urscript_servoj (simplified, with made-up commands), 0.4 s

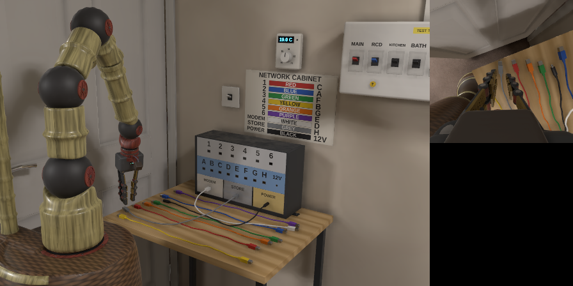R joints -19 1 37 112 18 24 -63, 449 181 65, 7 15 -99, 91 -41 0, 23. Torso joints 173. Camera -710 -880 678, 83 49 -25, 51 -86 1
servoj([-0.3313, 0.0211, 0.6501, 1.9470, 0.3068, 0.4174, -1.0957])
rq_move(211)
set_torso([0.173])

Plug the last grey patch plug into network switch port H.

servoj([-0.3368, 0.0281, 0.6692, 1.9393, 0.3469, 0.4057, -1.1436])
